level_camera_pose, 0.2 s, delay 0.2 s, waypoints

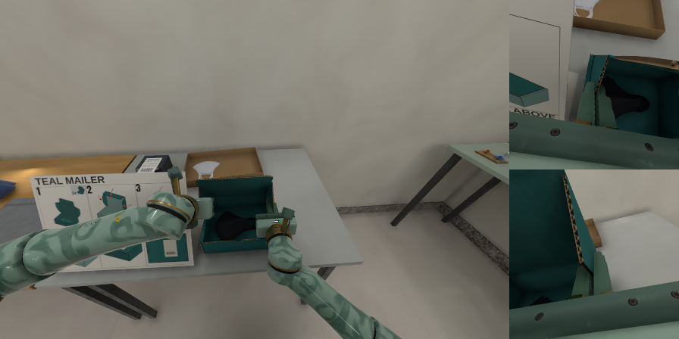R 53 449 367, -8 14 99, 100 0 8, 2. L -161 403 317, -4 73 69, 100 0 5, 2. Base. Head -12 40. Camera 1338, 0 64 77, 100 0 0
R513612342492514599600500508002 L460601329496573569600500505002 B500500500 E500500

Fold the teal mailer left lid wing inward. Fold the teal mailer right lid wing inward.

R513613342492512599600500508000 L460602329496571571600500505000 E499501
